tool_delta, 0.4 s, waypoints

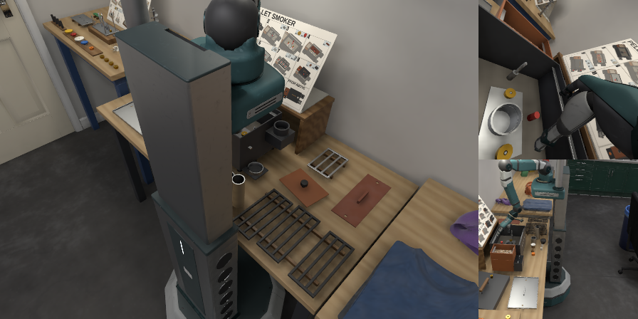R 30 735 1053, 17 97 17, -8 -15 98, 70, tips 15 -12 123, 16 102 125, 6 43 74. Base. Camera 1658, 1 70 71, 100 -1 0

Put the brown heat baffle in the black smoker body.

R433473444493482502486t500512501i499495501m500500500 B500500500
